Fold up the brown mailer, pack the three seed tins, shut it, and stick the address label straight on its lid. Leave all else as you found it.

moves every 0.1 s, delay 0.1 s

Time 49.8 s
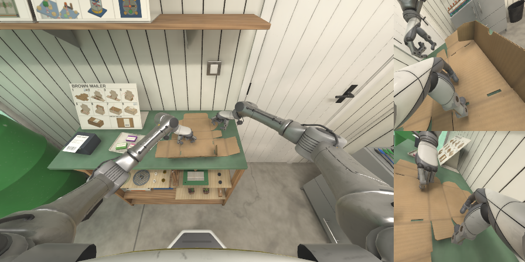C548 R539667401478598498418482554021t516527622i517581624m506547581r489544572e602597313 L486677377500600501401500483027t515478622i516418624m506453580r489456571e421626299 E500548

R507528500 Lt500501500
R492520498
R480506497
R477494498e495495505
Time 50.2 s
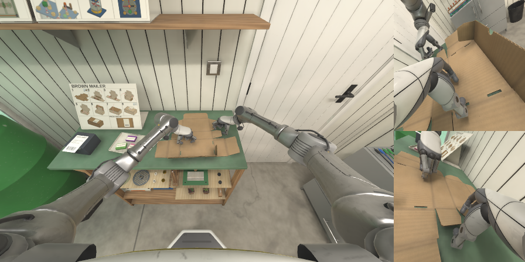C548 R536675400478597498418482554026t515521623i517581624m506547581r489544572e597601313 L486677377501600501401501483027t515479622i517419623m506453580r489456571e421626298 E500548

R477488499
R479484499
R479483499t500500499
R477485499 Lt500500501
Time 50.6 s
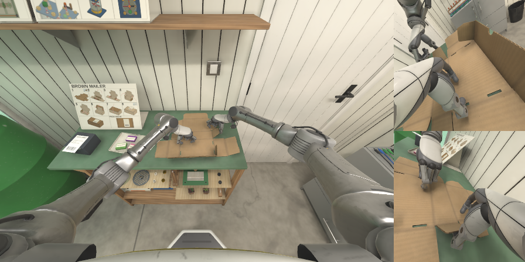C548 R527669400478598498418482554028t515520623i517581624m506547581r489544572e597598315 L486677377501600501401501483027t515479622i517419623m506453580r489456571e421626298 E500548

R475491499
R473498499
R473503499t500502500
R477509499
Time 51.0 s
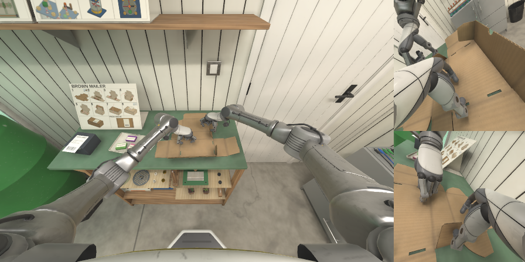C548 R515667399478598498418483554028t515519622i517581624m506547581r489544572e592598317 L486677377501600501401501483027t515479622i517419623m506453580r489456571e421626298 E500548

R481513499t500503500
R486514499
R491513500e486504502 Lt500501501i499490505
R496508500
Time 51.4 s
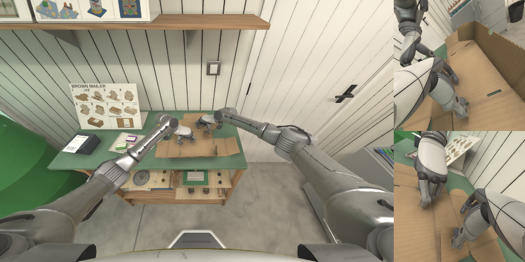C548 R509673399478598498418483554026t515522622i517581624m506547581r489544572e585600318 L486677377501600501401501483027t515479622i517419623m506453580r489456571e421626298 E500548

R499503500
hold
hold
R500500500t500499500 L500500500500500500500
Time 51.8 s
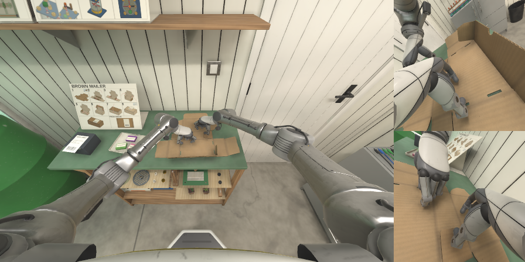C548 R509674399478598498418482554025t515522622i517581624m506547581r489544572e584600318 L486677377501600501401501483027t515479622i517419623m506453580r489456571e421626298 E500548

hold
hold
Rt500499500 Li498495501
Rt500499500 Lt500499499i498496500
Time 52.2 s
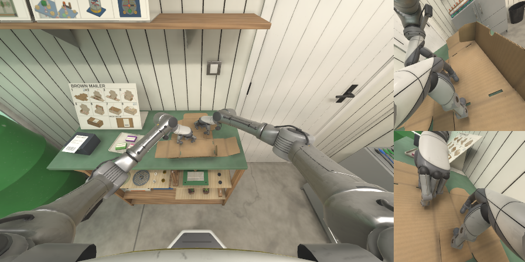C548 R509674399478598498418482554026t515522622i517581624m506547581r489544572e585600317 L486676377502600501401502483030t515480623i516415627m506453580r489456571e420626297 E500548

L500499499500500500500
Rt500499500 Li499498499
Rt500499500 Li500502498
Li501506498
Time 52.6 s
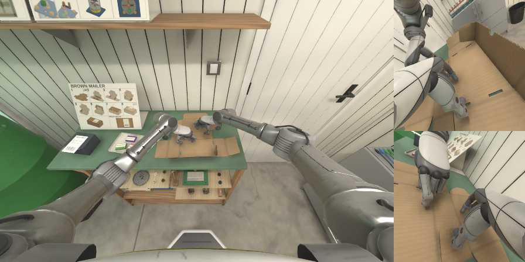C548 R509674398478598498418483554027t515521622i517581624m506547581r489544572e585600316 L486676376502600501401502483030t515479622i516413625m506453580r489456571e420626296 E500548

Li501506498
hold
Rt500499501
hold
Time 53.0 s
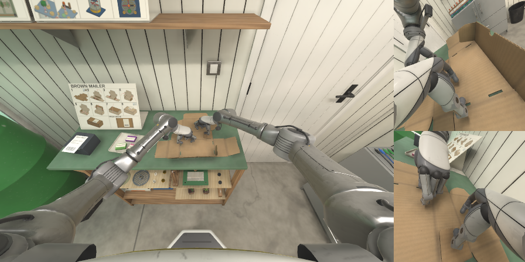C548 R509674398478598498418482554027t515520622i517581624m506547581r489544572e585600317 L486676376502600501401502483027t515479622i517419623m506453580r489456571e420626297 E500548

R503496498 L500503498500500501500t499505503i500496503
R509488498 L500511496499500503500t498508506i500492506
R516483499 L499509496499499503500t497513509i500493508
R521485500 L498501496t497514509i500489510
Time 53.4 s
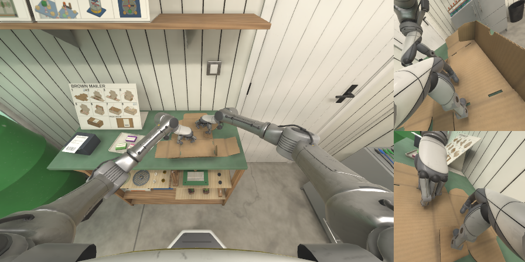C548 R512670399478598498418482554028t515520623i517581624m506547581r489544572e590598317 L486676377500600501402500482028t514480627i516419628m506453580r489456571e421626298 E500548

R522487498499502499500t500501500 L498490496t497518506i501487508
R518484492498506498500 L498474498t499508501i501483505
R513480484497511497500 L497460497500498500500t500499500i500491501
R507477475497514497500 L493457490501494499500i499500499
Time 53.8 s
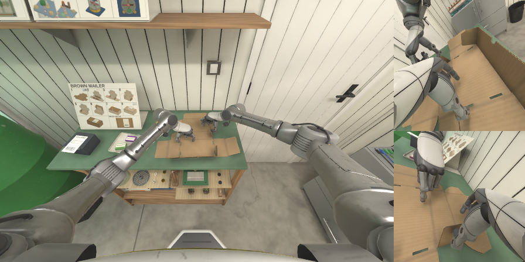C549 R521663394481598498423486562027t515521623i517581624m506547581r489544572e602594312 L485665375499600500402499481050t511493633i517402636m506453580r489456571e417624297 E500548

R500478470497516497500 L488465485501490497500i499504498
R495481469497516496500 L483478483501486496500i500503499
R490486469496516496500 L481487483502484495500
R486491469496517496500 L481491484502484495500
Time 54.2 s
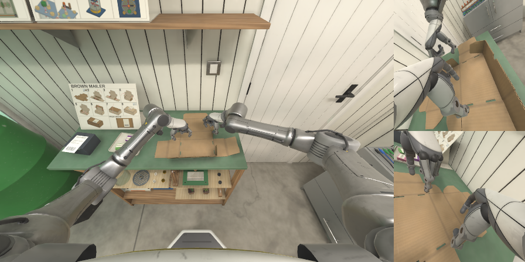C548 R520654382486599497440494580027t515521623i517581624m506547581r489544572e609597307 L479654369504600503408505462047t512492633i516406634m506453580r489456571e409629289 E500548

R483493469497517495500 L482491483502484496500
R483493469497516495500 L483491481502484496500
R485493472498514496500 L484492481502484496500e499517468
R490495479498511497500 L488495480502484496500e504518468
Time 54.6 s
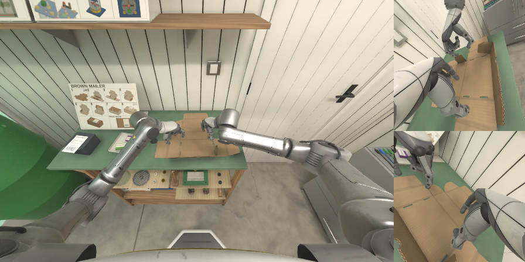C548 R513651370491600497461500592027t515521623i517581624m506547581r489544572e606605304 L471650362510599508420512441047t512492633i517406635m506453580r489456571e406636274 E500548

R494497487498506498500 L493498480503484497500
R497499494499502499500 L498500480503484497500
L501501479503484497500
L502502479503484498500
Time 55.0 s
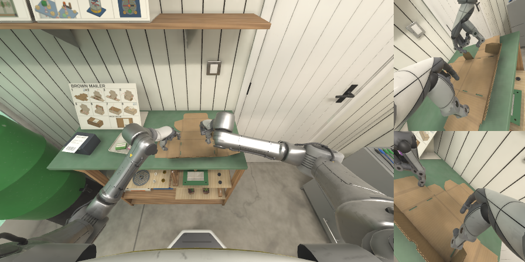C548 R512650366492600496466501594027t515521623i517581624m506547581r489544572e604607304 L470650354512598515438519424047t512492633i517406635m506453580r489456571e411644259 E500548

L502502480503485498500
L502501483503488498500
L501501489502492499500
L501501495
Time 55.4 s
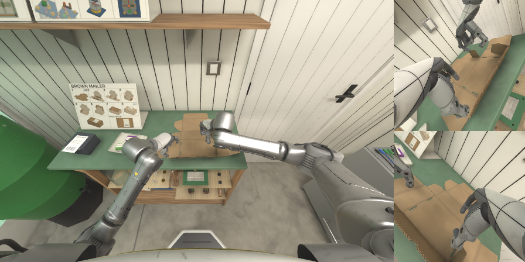C548 R512650367492600496466502594027t515521623i517581624m506547581r489544572e604607304 L470650348512597521454524415047t512492633i517406635m506453580r489456571e418649247 E500548

hold
hold
hold
hold
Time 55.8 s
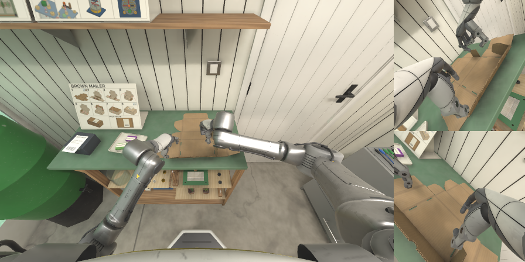C548 R512650367492600495466502594027t515521623i517581624m506547581r489544572e604607304 L470651347512597521454524415047t512492633i517406635m506453580r489456571e419649246 E500548

R500499498
R500498497
hold
hold
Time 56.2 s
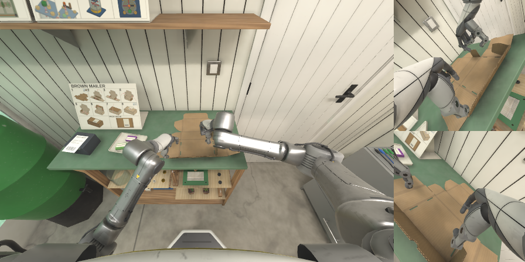C548 R512650366492600495466502594027t515521623i517581624m506547581r489544572e604607304 L470651347512597521454524415047t512492633i517406635m506453580r489456571e419649247 E500548

hold
Rt500499502i500503503m500500502
Rt498492508i501512510m499502518r500498510
Rt496481511i503523511m499522542r499508537
Rt495475507i507523506m500546546r498536555
Rt496479502i505513502m501559531r500565544
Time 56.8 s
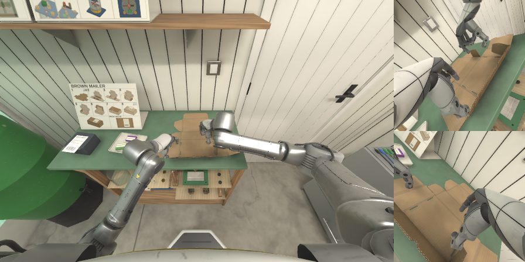C548 R512650366492600495466502594057t511506633i519601635m505559615r488545600e604607304 L470651347512597521454524415047t512492633i517406635m506453580r489456571e419649247 E500548

Ri505506500m501536512r500558519
Ri503504499m501521501
Rr500511498
Rt500503501i500501500m500500499r500502499
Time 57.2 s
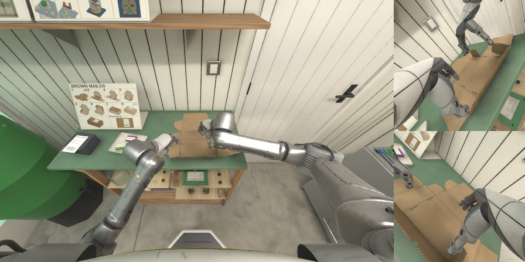C548 R512650366492600495466502594103t509490633i525610635m507610635r488610632e604607304 L470651347512597521454524415047t512492633i517406635m506453580r489456571e419649247 E500548

R500502499t501506501i500498500m500492500r500496499 L500506498
R500507499t501509501i500495500m500489501r501492500 L500514498
R500512498t502510500i500491500m500489501r500490500 L500521498
R500516498t501509500i500491500m500490500r500490500 L500525498
